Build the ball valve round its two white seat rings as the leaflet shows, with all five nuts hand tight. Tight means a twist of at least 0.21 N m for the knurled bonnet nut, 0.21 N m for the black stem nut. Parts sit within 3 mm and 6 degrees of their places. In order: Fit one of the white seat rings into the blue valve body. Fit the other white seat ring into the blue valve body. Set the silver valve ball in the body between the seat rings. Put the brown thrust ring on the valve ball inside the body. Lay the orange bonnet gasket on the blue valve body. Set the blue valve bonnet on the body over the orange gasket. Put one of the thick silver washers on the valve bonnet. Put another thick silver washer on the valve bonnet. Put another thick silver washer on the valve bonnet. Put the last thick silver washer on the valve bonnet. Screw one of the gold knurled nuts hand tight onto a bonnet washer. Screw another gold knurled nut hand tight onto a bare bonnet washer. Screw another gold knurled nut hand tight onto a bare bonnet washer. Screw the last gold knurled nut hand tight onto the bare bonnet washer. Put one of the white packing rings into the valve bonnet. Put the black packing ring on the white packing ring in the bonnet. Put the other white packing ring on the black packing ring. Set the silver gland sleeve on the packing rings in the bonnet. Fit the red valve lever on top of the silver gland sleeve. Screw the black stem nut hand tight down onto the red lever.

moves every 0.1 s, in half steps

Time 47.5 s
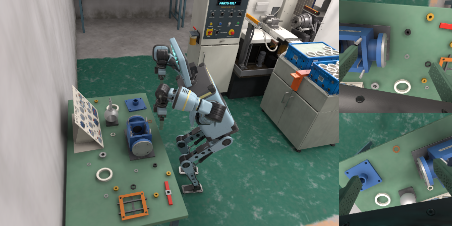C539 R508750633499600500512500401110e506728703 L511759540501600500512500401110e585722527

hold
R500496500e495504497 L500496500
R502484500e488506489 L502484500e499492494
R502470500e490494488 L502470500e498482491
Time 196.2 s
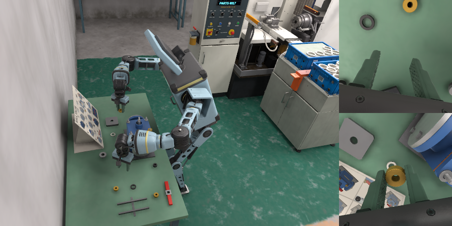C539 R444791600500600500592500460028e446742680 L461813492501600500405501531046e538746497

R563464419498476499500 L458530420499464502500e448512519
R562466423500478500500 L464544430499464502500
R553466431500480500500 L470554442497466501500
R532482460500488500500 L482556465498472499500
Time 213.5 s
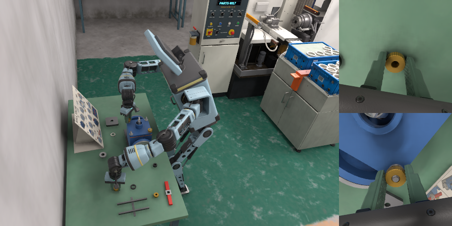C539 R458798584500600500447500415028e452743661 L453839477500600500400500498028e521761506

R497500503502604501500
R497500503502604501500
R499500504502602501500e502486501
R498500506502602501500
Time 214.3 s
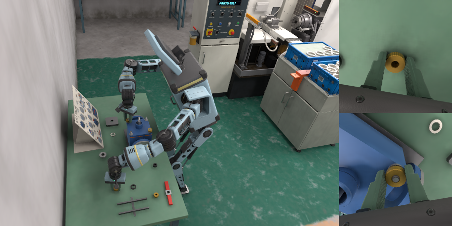C539 R457798584500600499415500553028e453740661 L453839477500600500400500498028e521761506

R501500504503602499500
R501500504502602501500
R501500504500602500500
R501500504501602498500e502484501
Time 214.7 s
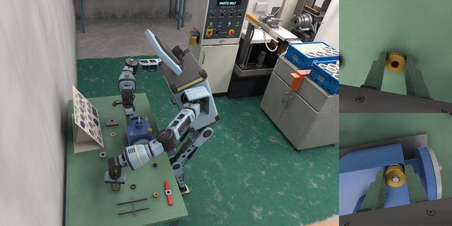C539 R457798584500600499477500597028e453738661 L453839477500600500400500498028e521761506

R501500504503602499500
R501500503502602501500
R501500503502602501500
R501500503500602500500
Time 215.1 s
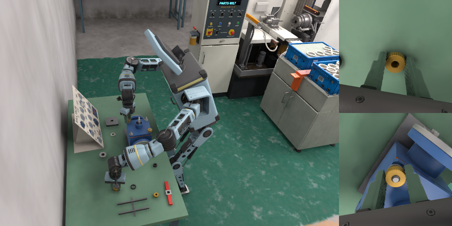C539 R457798584499600500552501585028e453735661 L453839477500600500400500498028e521761506

R501500503501604498500
R501500503501592498510
R500500500500536500509
R500500500500472500500
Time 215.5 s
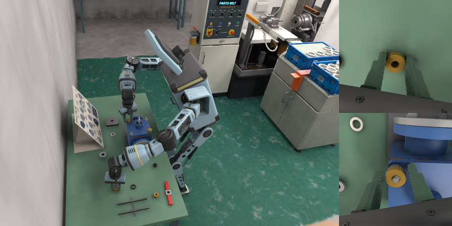C539 R457798584499600500583501555037e454733661 L453839477500600500400500498028e521761506

R500500500501430498500
R500500500502408501500
R500500500500398500500
R500502500500396500500
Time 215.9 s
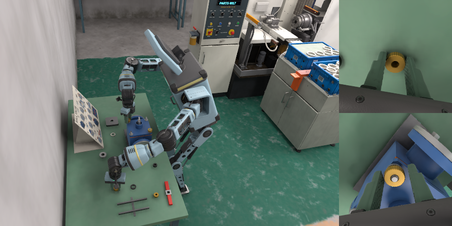C539 R457798585500600500528500596037e453736661 L453839477500600500400500498028e521761506

R500502500500398500500
R501500498500398500500
R500500500500398500500
R500500500500398500500
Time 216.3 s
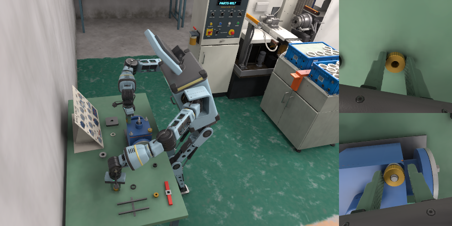C539 R457798585500600500452500588037e453738661 L453839477500600500400500498028e521761506

R500500500500398500500
R500500500500398500500
R498500499500398500500
R498500499500398500500
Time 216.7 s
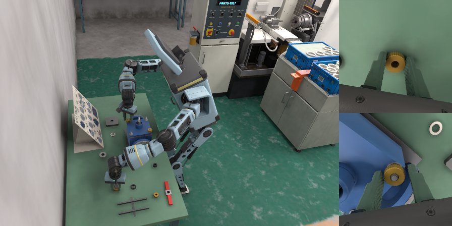C539 R457798585499600500404499529037e452740661 L453839477500600500400500498028e521761506

R501500498501398498500
R501502498501398498500
R500500500500398500500
R500500500500398500500
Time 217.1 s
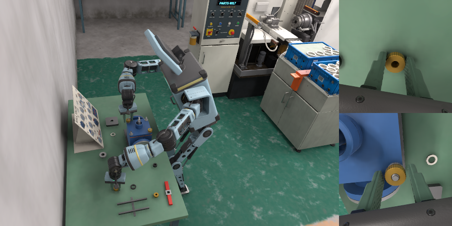C539 R457798585500600500412500453037e452742661 L453839477500600500400500498028e521761506

R500500500500398500500
R500500500500398500500
R500500500500398500500e499498502
R500502500500398500500
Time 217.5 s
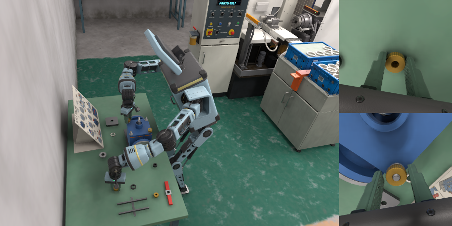C539 R457798585499600500471500404037e452743661 L453839477500600500400500498028e521761506

R500500500501398498500
R500500500501398498500
R501500498500398500500
R500500500500398500500
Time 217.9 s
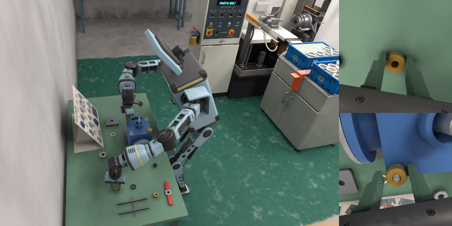C539 R457798585500600500547500412037e452744661 L453839477500600500400500498028e521761506

R500500500500398500500
R498500499500398500500
R500500500500398500500
R500502500500404500500
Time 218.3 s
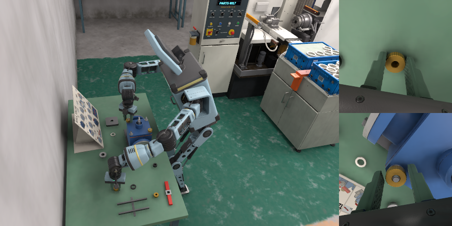C539 R457798585500600500592500461037e452745662 L453839477500600500400500498028e521761506

R500502500500440500500
hold
hold
hold
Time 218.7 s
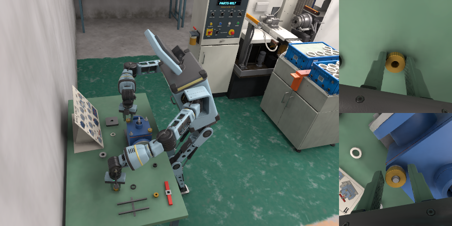C539 R457798585500600500599500487037e452745662 L453839477500600500400500498028e521761506

R501500498500524500487
R501500498500550500500
R500500500500574500500
R500500500500592500500
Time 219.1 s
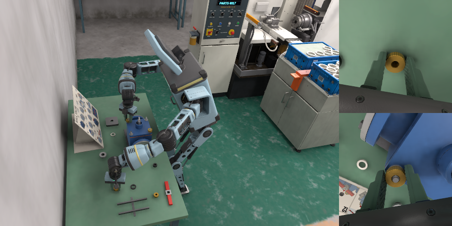C539 R458798584500600500584500446029e452745661 L453839477500600500400500498028e521761506

R498500499500600500500e501492498
R498500499500602500494
R497500501500602500500
R497500501500602500500
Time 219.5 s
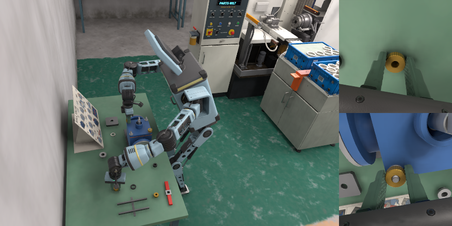C539 R458798584500600500522500403028e452744661 L453839477500600500400500498028e521761506

R497500501500604500500
R497500501500604500500
R497500501500602500500
R497500503500602500500
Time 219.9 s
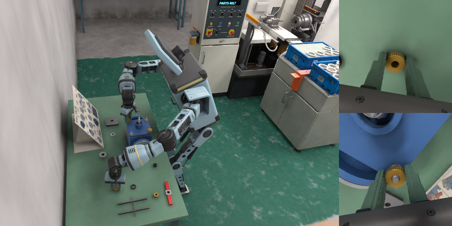C539 R458798584500600500447500415028e452743661 L453839477500600500400500498028e521761506

R497500503500602500500e500490500
R497500503500602500500
R499500504502604501500
R499500504502604501500
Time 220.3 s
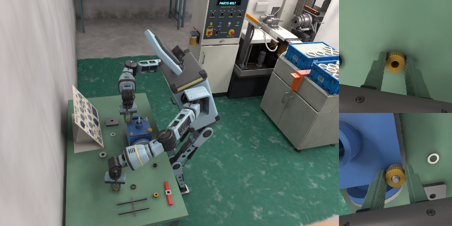C539 R457798584500600500402500478028e452742661 L453839477500600500400500498028e521761506

R499500504502602501500
R499500504502602501500
R501500504502602501500
R501500504502602501500e501486503
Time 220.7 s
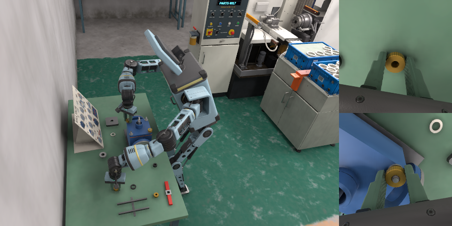C539 R457798584500600500415500553028e453741661 L453839477500600500400500498028e521761506

R501500504500602500500
R501500504500602500500
R501500504503602499500
R501500504503602499500
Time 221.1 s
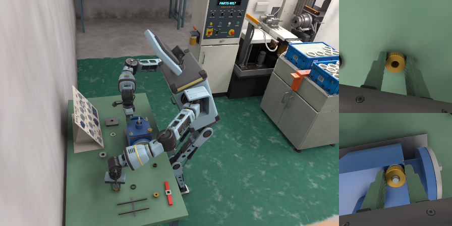C539 R457798584500600500477500597028e453738661 L453839477500600500400500498028e521761506

R501500503501602498500
R501500503500602500500
R501500503500602500500
R501500503500602500500e504480501
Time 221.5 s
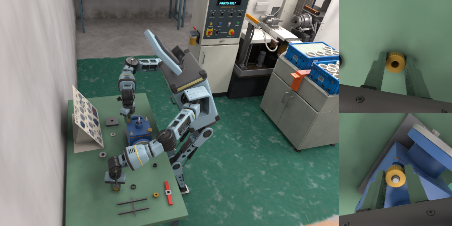C539 R457798584500600500552500585028e453737661 L453839477500600500400500498028e521761506

R501500503500602500500
R501500503501592498510
R500500500501536498509
R500500500500472500500
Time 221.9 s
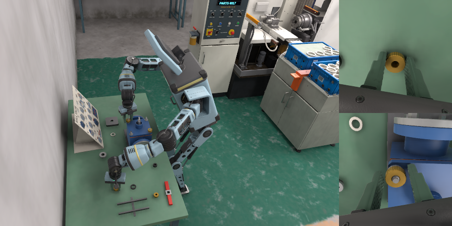C539 R457798584500600500583500556037e454734661 L453839477500600500400500498028e521761506

R500500500500426500500
R500500500500402500500
R500500500500394500500
R500500500500392500500
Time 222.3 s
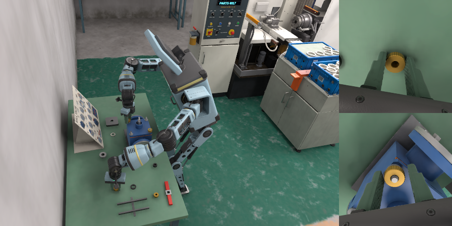C539 R457798585500600500524500597037e453736661 L453839477500600500400500498028e521761506

R500500500500390500500
R501500498500390500500
R500502500500390500500
R500502500500392500500
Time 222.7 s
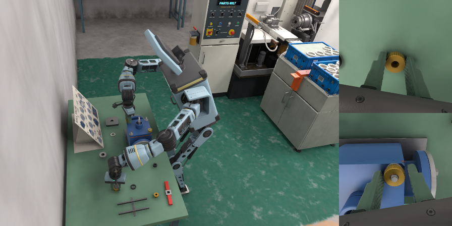C539 R457799585500600500444500583037e453739661 L453839477500600500400500498028e521761506

R500500500500392500500
R500500500500390500500
R498500499500390500500
R498500499500392500500
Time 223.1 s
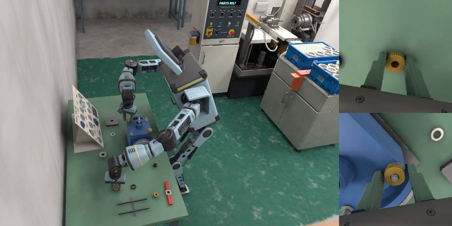C539 R457798585499600500401499514037e452741661 L453839477500600500400500498028e521761506

R501500498501392498500
R501500498501392498500
R500500500500392500500
R500500500498390499500
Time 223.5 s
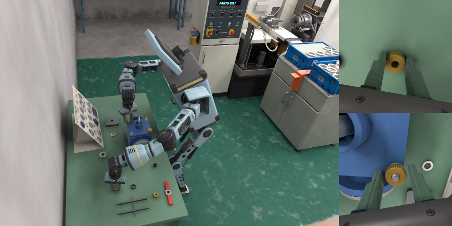C539 R457798585500600500423500436037e452743661 L453839477500600500400500498028e521761506

R500502500500390500500
R500502500500392500500
R501500498500392500500
R500500500500392500500
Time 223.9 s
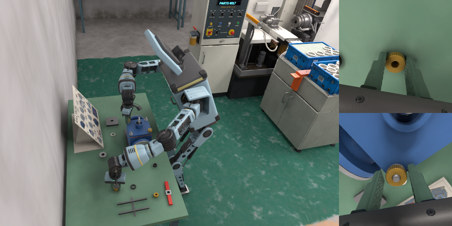C539 R457798584499600500495500400037e452744661 L453839477500600500400500498028e521761506

R500500500500390500500
R500500500500390500500
R500500500501392498500
R500500500500400500500
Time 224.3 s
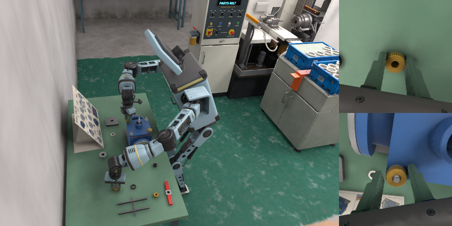C539 R457798585500600500570500429037e452745662 L453839477500600500400500498028e521761506

R500500500500438500500
R500500500502478501500
hold
hold
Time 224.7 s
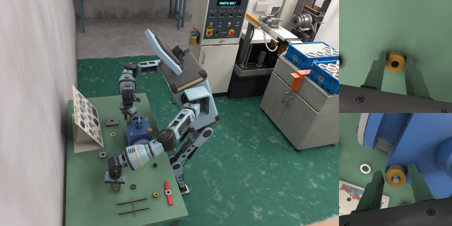C539 R458798585500600501582501443037e452745661 L453839477500600500400500498028e521761506

R498502499500524500462e500494500
R498502499500550500500
R500500500500576500500
R498500499500598500500
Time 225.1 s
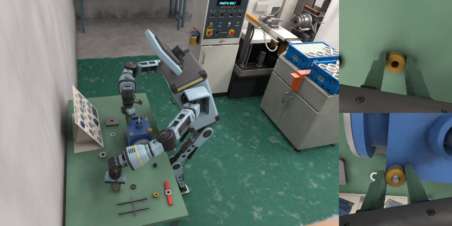C539 R458799584500600500550500413028e452745661 L453839477500600500400500498028e521761506

R497500501500608500500
R497500501500608500500
R497500501500608500500
R497500501500608500500
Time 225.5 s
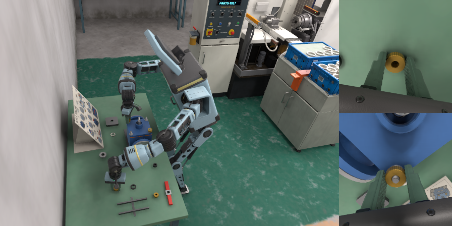C539 R458799584500600500470500405028e452744661 L453839477500600500400500498028e521761506

R497500503502608501500
R497500503502608501500e501486503
R497500503502608501500
R499500504502610501500
